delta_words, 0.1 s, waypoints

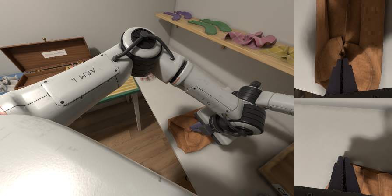R 450 471 361, 34 80 49, 53 27 -81, 3. L 230 460 203, -5 94 33, 53 30 -79, 3. Base. Head 24 49. Camera 1279, 0 76 65, 100 0 0

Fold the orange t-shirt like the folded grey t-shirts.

R down 1 near 1 tipaway 0 close 3 L down 2 near 2 tipaway 0 close 3 B500500500 E499500
